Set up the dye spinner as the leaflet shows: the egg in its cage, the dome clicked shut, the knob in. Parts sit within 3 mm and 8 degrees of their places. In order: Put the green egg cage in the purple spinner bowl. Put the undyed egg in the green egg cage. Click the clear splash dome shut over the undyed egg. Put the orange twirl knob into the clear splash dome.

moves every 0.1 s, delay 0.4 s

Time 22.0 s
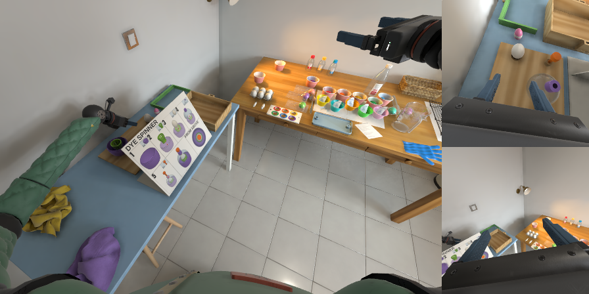C550 R584545379468516593593486534110e695568248 L378681445529576559590500457062e347640287 E500550

L508506517
L501504505501500500500
hold
hold
L499499499
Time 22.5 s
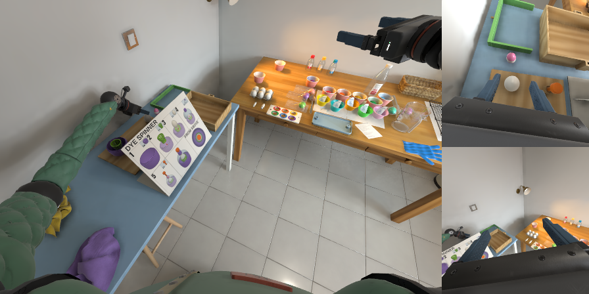C550 R584546379468516593593486534110e695568248 L388682468533575557587499451062e363638310 E500550

hold
hold
hold
L498499499
hold
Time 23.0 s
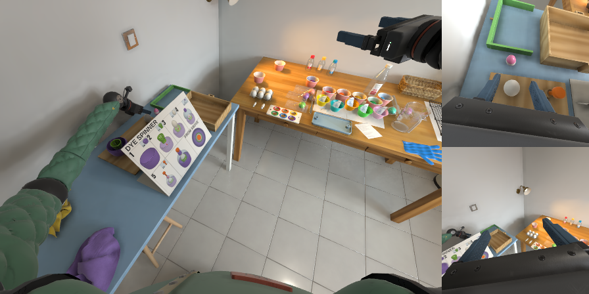C550 R584545379468516593593486535110e695568248 L389683470533575557587500450062e364638312 E500550

hold
hold
hold
hold
hold
